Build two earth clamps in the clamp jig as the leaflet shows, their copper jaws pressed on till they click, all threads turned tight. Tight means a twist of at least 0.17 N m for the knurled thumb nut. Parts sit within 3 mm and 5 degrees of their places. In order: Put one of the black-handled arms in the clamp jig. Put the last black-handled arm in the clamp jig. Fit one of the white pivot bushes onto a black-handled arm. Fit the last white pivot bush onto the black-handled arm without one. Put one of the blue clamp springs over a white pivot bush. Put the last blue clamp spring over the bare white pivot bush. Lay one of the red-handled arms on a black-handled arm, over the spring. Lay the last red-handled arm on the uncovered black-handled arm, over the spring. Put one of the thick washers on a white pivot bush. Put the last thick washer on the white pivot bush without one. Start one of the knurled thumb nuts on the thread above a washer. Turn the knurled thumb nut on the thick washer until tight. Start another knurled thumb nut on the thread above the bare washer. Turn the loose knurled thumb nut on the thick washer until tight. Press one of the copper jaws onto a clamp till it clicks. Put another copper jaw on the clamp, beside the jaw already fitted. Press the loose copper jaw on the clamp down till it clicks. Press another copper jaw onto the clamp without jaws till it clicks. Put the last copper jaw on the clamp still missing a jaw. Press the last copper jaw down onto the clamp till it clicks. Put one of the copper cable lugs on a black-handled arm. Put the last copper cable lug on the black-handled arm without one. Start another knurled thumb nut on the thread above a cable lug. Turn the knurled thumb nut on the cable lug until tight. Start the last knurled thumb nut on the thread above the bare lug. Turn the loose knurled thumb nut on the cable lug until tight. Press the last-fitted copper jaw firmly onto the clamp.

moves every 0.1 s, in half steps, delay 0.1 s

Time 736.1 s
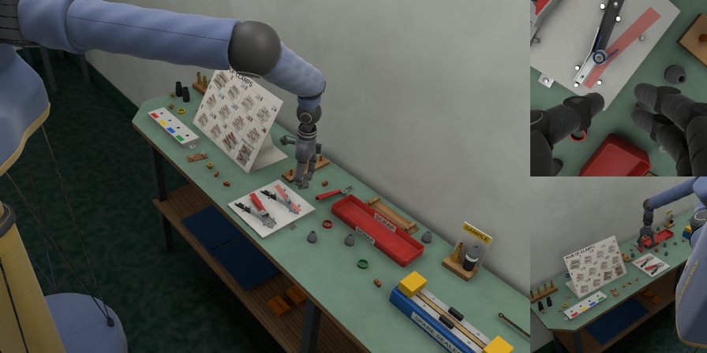C538 R543762579499600501519499598030t500473677i515525678m485525678e494611503

R603508539498430498500
R591514533500436498500
R575516526500450498500
R557514520498462496500
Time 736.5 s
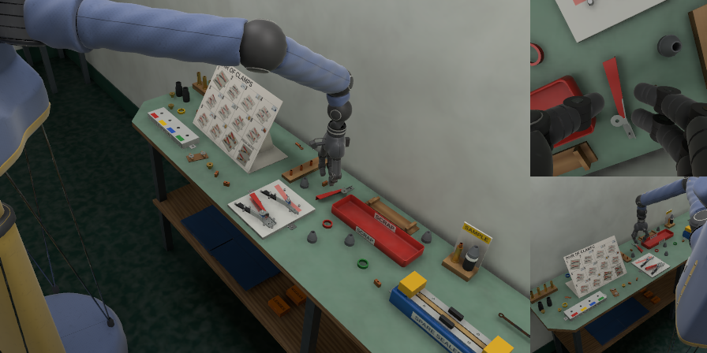C538 R564765587498600501472499596030t500473677i515525678m485525678e497618522

R537510515500474496500
R520506507500484498500
R508500500
R500498500500498498500
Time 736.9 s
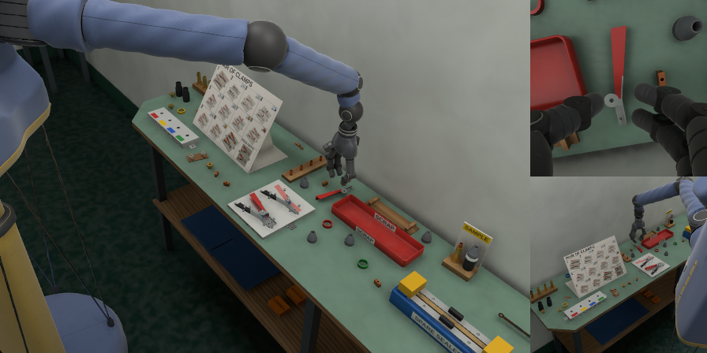C538 R570767589499600500459499591030t500473677i515525678m485525678e498621529

hold
R496496498
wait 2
R496498496
hold
